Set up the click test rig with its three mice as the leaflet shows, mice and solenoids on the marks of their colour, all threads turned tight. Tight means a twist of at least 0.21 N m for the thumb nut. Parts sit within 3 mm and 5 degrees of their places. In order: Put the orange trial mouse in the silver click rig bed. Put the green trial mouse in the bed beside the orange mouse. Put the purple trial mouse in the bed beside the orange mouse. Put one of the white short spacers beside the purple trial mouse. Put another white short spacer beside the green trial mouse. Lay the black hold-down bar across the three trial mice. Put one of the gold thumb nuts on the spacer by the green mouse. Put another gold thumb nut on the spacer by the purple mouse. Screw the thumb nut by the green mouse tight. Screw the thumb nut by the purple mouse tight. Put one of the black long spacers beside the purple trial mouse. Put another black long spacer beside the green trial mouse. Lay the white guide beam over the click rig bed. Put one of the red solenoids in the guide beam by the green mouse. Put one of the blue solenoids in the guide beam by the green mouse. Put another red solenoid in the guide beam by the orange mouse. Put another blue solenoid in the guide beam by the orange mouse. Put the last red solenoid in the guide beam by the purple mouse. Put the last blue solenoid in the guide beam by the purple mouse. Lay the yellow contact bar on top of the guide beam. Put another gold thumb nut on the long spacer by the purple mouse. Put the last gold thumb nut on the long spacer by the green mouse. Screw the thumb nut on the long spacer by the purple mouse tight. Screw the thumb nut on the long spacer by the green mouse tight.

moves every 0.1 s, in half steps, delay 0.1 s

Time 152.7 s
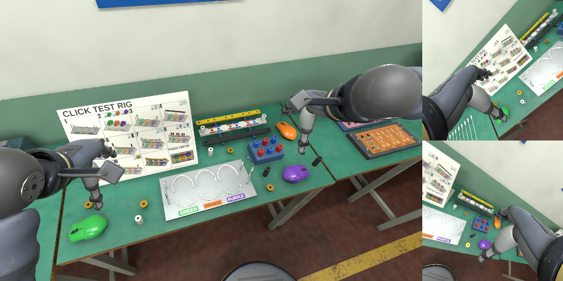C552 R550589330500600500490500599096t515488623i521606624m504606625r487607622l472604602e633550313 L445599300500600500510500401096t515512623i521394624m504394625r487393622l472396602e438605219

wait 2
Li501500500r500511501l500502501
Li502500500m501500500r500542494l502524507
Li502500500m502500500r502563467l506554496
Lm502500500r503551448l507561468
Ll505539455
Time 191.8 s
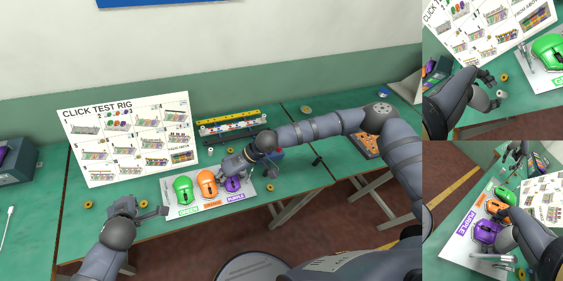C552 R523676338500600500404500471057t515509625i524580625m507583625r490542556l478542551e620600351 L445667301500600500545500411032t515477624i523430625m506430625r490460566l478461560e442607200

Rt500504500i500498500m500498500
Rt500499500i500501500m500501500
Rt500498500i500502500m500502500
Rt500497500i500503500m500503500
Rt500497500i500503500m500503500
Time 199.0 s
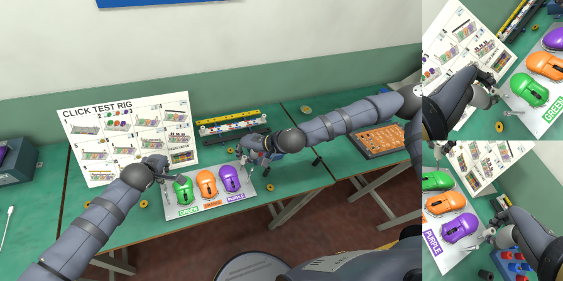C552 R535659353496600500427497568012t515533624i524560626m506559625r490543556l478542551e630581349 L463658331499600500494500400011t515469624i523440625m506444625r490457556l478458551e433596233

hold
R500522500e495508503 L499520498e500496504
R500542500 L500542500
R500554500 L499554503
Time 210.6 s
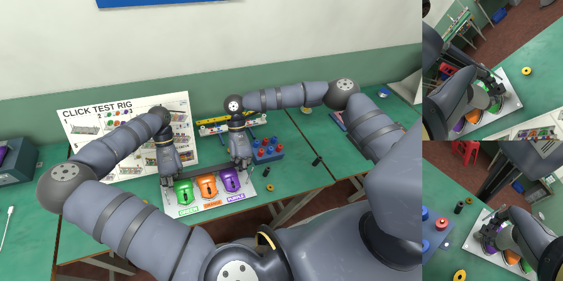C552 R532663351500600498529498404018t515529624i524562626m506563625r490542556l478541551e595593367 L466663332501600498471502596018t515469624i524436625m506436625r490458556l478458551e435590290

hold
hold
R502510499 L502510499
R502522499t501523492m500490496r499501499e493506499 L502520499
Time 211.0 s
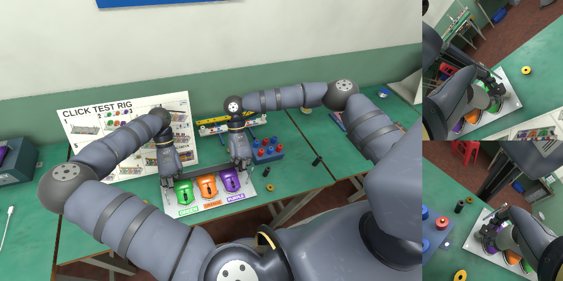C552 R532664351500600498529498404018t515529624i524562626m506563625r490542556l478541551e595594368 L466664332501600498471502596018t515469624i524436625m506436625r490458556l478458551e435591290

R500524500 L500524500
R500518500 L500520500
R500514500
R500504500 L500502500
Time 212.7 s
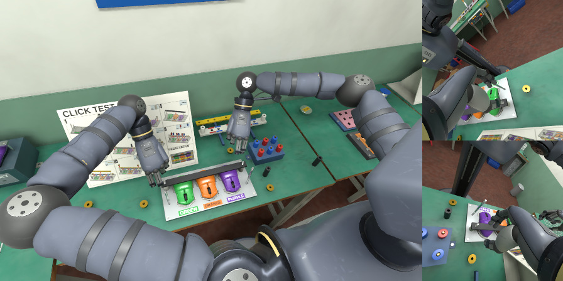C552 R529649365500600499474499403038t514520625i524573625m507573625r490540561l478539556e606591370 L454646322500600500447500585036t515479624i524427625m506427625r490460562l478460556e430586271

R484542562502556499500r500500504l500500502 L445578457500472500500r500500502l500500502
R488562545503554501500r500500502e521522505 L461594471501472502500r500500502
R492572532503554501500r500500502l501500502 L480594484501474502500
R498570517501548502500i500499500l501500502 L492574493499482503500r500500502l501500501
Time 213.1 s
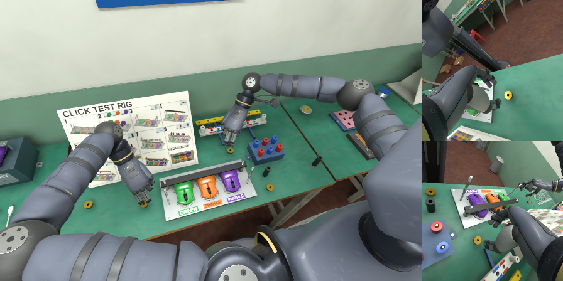C552 R526659375501600500441500419039t514520625i524574625m507573625r490540565l478539557e608595370 L445663316500600500432500574037t515479624i524427625m506427625r490460565l478460558e428592263

R499562507501542502500 L498548496500488500500
R501544502500530500500 L502522499
R500526500500518500500 L500506500l500501501
R499512498
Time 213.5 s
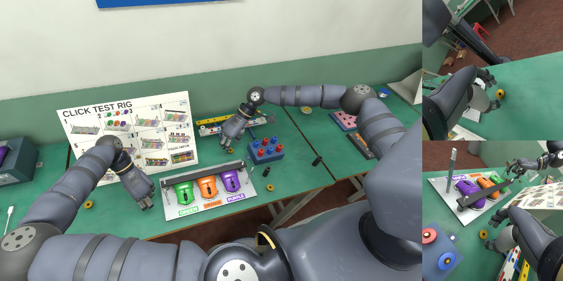C552 R526671377500600499421500439038t514520625i524573625m507573625r490541566l479539559e614601371 L445672315500600500427500568037t515479624i524427625m506427625r490460566l479461559e428596263

hold
hold
R502520499503502501500e500504500 L502518499
R502538499t501505500i500497500m500496500e497512499 L504536498501500502500t500495500i500503500m500504500
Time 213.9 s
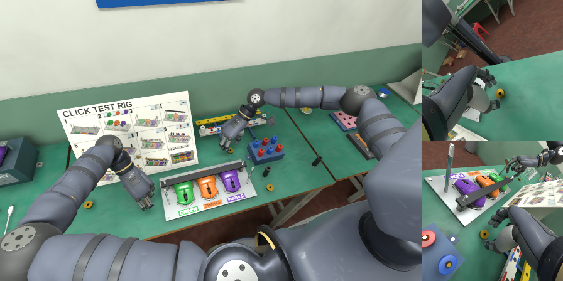C552 R525672377500600500420500440038t514520625i524573625m507573625r490541566l479539559e614601371 L445672316500600500427500568037t515479624i524427625m506427625r490460566l479461560e428596263

R502542499t501506500i500496500m500495500e493518499 L502542499i500504500m500505500
R500534500t500506500i500496500m500495500 L500534500t500495500
R501520497t500505500i500496500m500495500 L500520500t500495500i500504500m500505500
R502506499t500505500i500496500m500495500 L502506499500500500500t500496500i500504500m500505500
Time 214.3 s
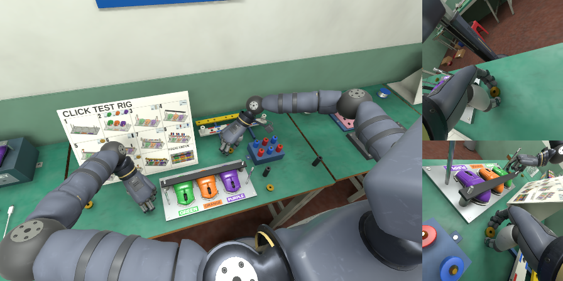C552 R526680376500600501420500440027t515526625i524568625m507568625r490541566l479539559e613604371 L445680315500600500427499568027t515474624i524432625m506432625r490460566l479461560e428598266

Rt500505500i500496500m500495500 L502500499t500496500m500505500
Rt500506500i500496501m500499500 Lt500499500i500504500m500505500
Rt500501499i500496500 Lm500500499
Ri500495500 Li500504500m500499499
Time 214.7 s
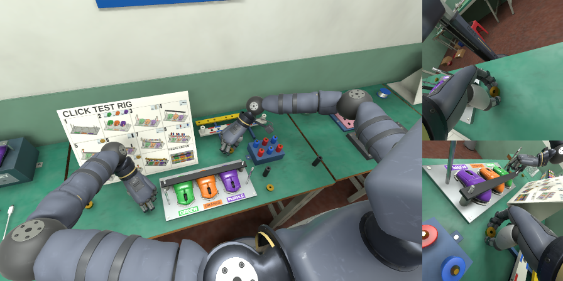C552 R526680376500600501420501440022t515528625i524565626m507566626r490541566l479539559e613604371 L445680315499600500427499568022t515473625i524436625m506436626r490460566l479461560e428598266

Rt501509498i499497499m500495499 Lt500497499i500499500m500502499
Rt502518496i499495498m499492497r500500498l500500498 Lt501489497i499503499m500506499r500500499l500499499
Rt503525493i498491497m499489496r500500497 Lt501481495i498507498m500510498r500500497l501500497
Rt502525492i498490497l501500497 Lt502477493i498510497m499511496l501500497
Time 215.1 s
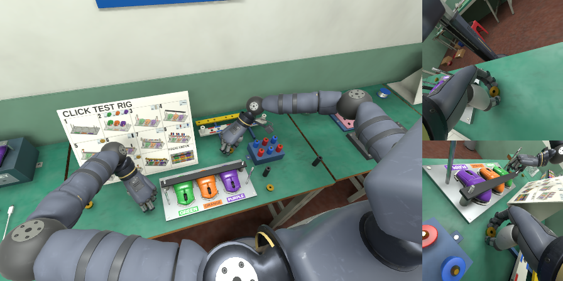C552 R526680376500600501420501440019t515530625i524563625m506565626r490541565l479539558e614604371 L445680315499600500427499568021t515472624i524436625m506436625r491460566l479461559e428598266

R499496498m500488495r500500497 L500496500r500500497l501500497
R499472498500506500500t502523492r500500497l501501498 L500472500500494500500i499510497m499512495r499500497l501500497
R501442497500512500500i498489496l500500498 L500440500500484500500t501479493e499480473
R506412485499520503500r500500497l500500498 L505408502500476500500r500500497l500500498
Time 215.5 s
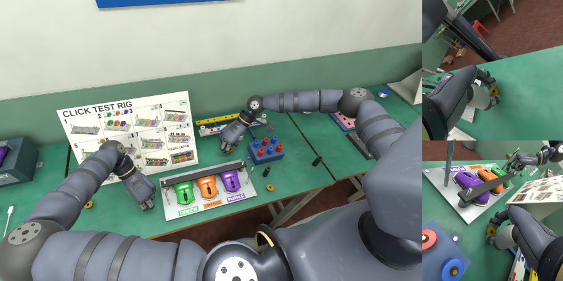C552 R526676376500600501418501443018t515530625i524563626m506565626r490541561l479540555e614603371 L445676316500600500425500566019t516470624i524437625m506436625r490460562l479461555e428597265

R513398470499524503500e544418496 L513390507499470498500
R521414447498524501500i499490497r500501497l500501498e547412490 L523390517499468498500r500499497l500500498
R529444429498524501500 L533406530499470498500
R533474418498524501500 L548442542499472498500
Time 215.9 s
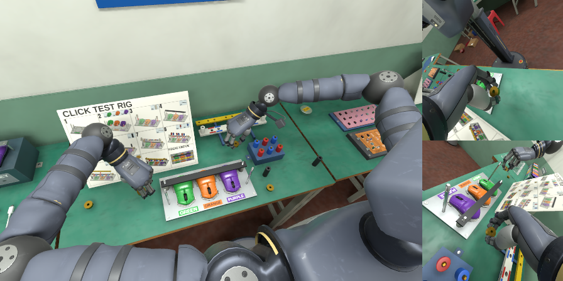C552 R530657365499600501409499460018t515530625i524563625m507565626r490541558l479540553e626583369 L449652319500600500411500545019t516470624i524437625m506436625r490459558l479461553e428592258

R533496418498522501500t501523492r500501498l500501499e521428479 L560482551499474498500r500499498l500499499e502484533
R523516442498514501500e501448486 L560520551499474498500
R511526471500508500500e490478494 L550546545500476500500
R504520491499504498500 L529554527500482500500r499499499l500499499
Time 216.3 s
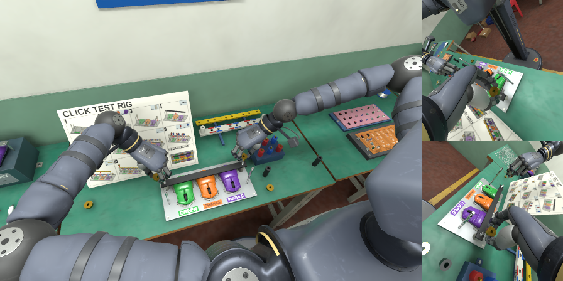C552 R535659353498600501404498471018t515530625i524563625m507565626r490542556l478541551e627572366 L462654329501600499404501528019t516470624i524437625m506436625r490458557l479460552e428590265

L511546512502488499500
R500500500 L503526501
hold
hold
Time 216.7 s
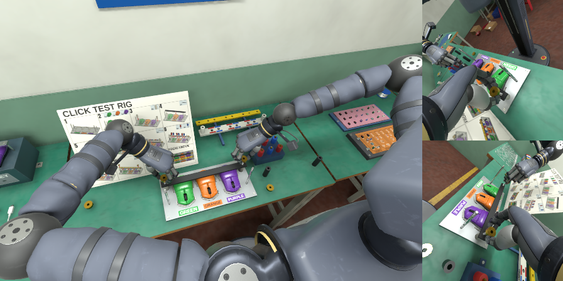C552 R535660353499600500404499471018t515530625i524563625m507565626r490542556l478541551e627573366 L463660331501600500403501522019t516470624i524437625m506436625r490458556l478459551e428592266

hold
L498502501
R501504497 L498506501t500480493r500499500l500499500
R503508496 L497508499499500498500
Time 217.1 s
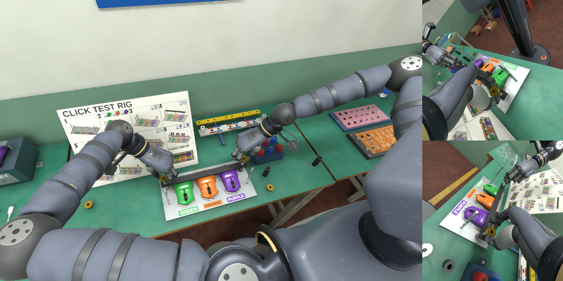C552 R535660353499600500404499471018t515530625i524563625m507565626r490542556l478541551e627573366 L463660331501600500403501522019t516470624i524437625m506436625r490458556l478459551e428592266

R503510496 L499510498
R502510499 L500512500
R500512500 L500512500
R500512500 L500510500
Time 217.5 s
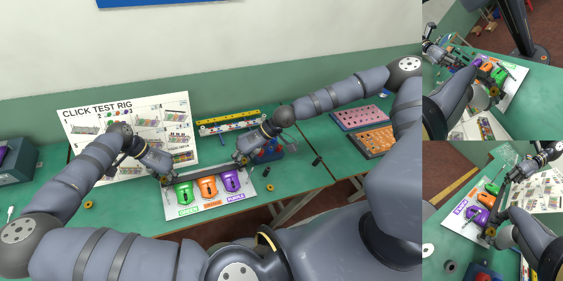C552 R535662352499600500404499471018t515530625i524563625m507565626r490542556l478541551e626573366 L463662331502600499403502522019t515470624i524437625m506436626r490457556l478458551e428593266

R500510500 L500510500
R500510500 L500512500m500513494
R500508500 L500508500
R500500500 L500500500
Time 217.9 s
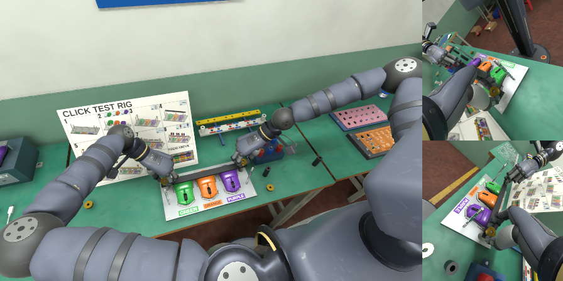C552 R535664352499600500404499471018t515530625i524563625m507565626r490542556l478541551e625575367 L463665331502600499403502523019t515471624i524437625m506437625r490457556l478458551e428594267

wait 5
Rt502521493r499501500l500501499 L498500501t501481494i498508497m500512495
R501498502t501510497i499495499m500494498r500501500 Lt500491498i499504499m500506498
Rt500499500i500501500m500500501r500499500l500500501 L499498503500498500500t500501500i501500500m499500500
R500498500t500498500i500501500m500501500r500499500l500499501 L499500503500484500500t500502500i500499500m500499500
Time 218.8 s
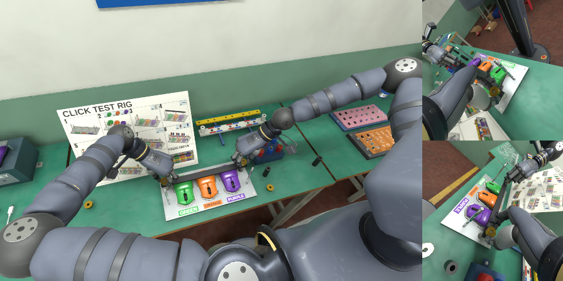C552 R535664352499600500404499471019t515530625i524563626m507566626r490543556l478542551e626575367 L463664331502600499403502522020t515471624i524437625m506436625r490457556l478458551e428594267

Rt500497500i500502500m500502500 L500500500501470502500t500503500i500498500m500498500
Rt500497500i500503500m500504499 L500500500501462502500t500504500i499497500m500497500
Rt500492500i500508500m500508499r500500502l501500501 L500500500501462502500t500506500i500493500m500493500r500501502l501501502
Rt500494500i499507500m500505500r500499504l500500503 L500500500501462502500i500493500r500503504l500501502
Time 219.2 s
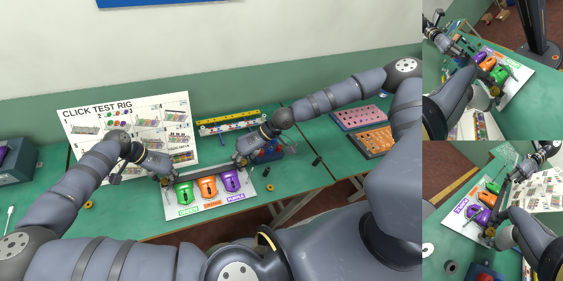C552 R535664352499600500404499471029t515525625i525568626m507571626r490542557l478541552e626575367 L463665331501600500400501497029t515476624i524432625m506431626r490457557l478458551e427595259

Ri499504500m500502500l500499504 L502500499501464502500r500502507l501502506
Rr500499506l500499502 L502500499500478500500i500499500m500499500l500501503
R500500500l501498504 L500500500500492500500r500500504
Rr500500504 Ll500500502
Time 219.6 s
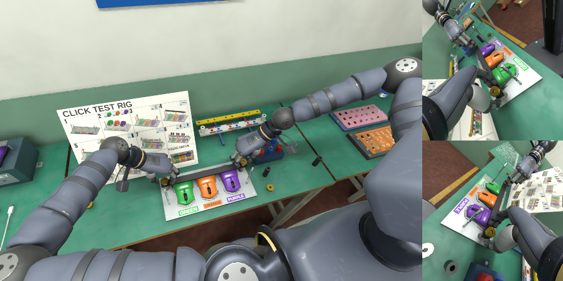C552 R535664352499600500404499471036t515521625i524572626m507573626r490540562l478540555e626575367 L463664331500600501402501480036t515479624i524427625m506427626r490459563l478460556e427596255

Rr500500502l501499504 Lr500500502
R504500498r500500502 L498500501r500500502
R520502482 L485500518l501500502
R532504475 L472502527
